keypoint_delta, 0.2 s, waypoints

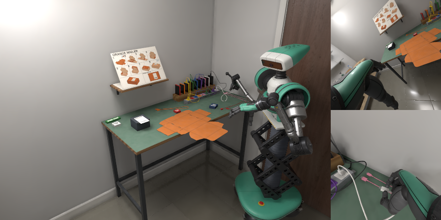R 629 835 2226, -29 92 28, 73 2 68, 2, tips 18 35 106, 19 59 107, 6 45 63, -11 43 56, -22 42 51. L 409 634 1209, -23 96 14, 82 27 -50, 96, tips 15 12 123, 21 -106 124, 4 -106 125, -13 -107 122, -28 -104 102. Base. Camera 1763, -2 42 91, 100 4 0

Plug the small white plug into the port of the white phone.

R516500506511501510506500502t501507497i501494497m500500501r501499501l500500500 L500500500499500500499500500 B500500500
